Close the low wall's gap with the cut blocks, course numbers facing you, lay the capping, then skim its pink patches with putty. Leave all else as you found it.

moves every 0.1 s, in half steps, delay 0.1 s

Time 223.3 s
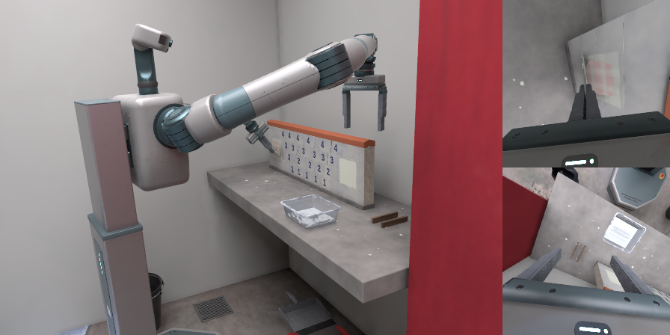C514 R591559574500600500433500574117e548505501 L524620786556579525572439532002e413552729

L506452499
L504444498
L504442498
L506442499
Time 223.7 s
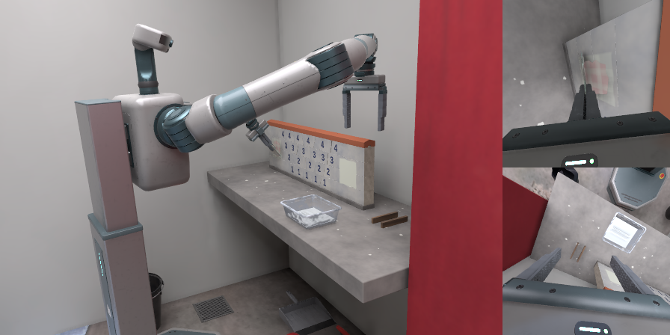C514 R591559574500600500433500574117e548505501 L525615786555580524573439532002e412550729

L504444500
L504442500
L504442500
L504442498
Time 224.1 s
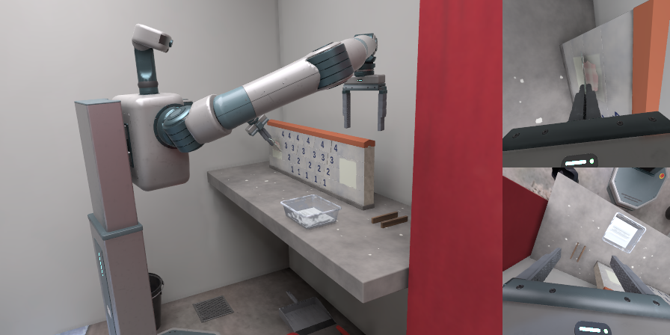C514 R591559574500600500433500574117e548505501 L525608786555580524573439532002e412546730

L506442499
L506442499
L504446500
L504450500
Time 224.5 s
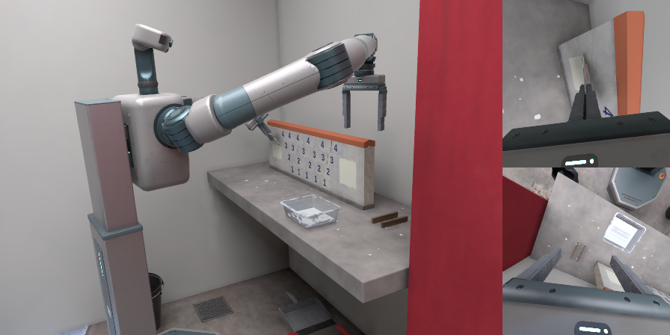C514 R591559574500600500433500574117e548505501 L525601786556579524573439532002e411543730

hold
L506488499
L506508499
L506526499
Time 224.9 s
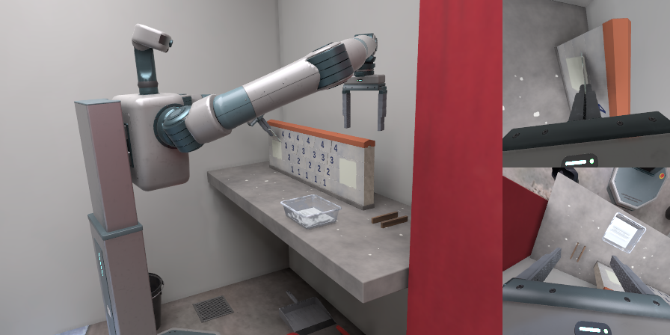C514 R591559574500600500433500574117e548505501 L525596786556579524573439532002e411541730

L506540499
L504550500
L506550501
L506550501
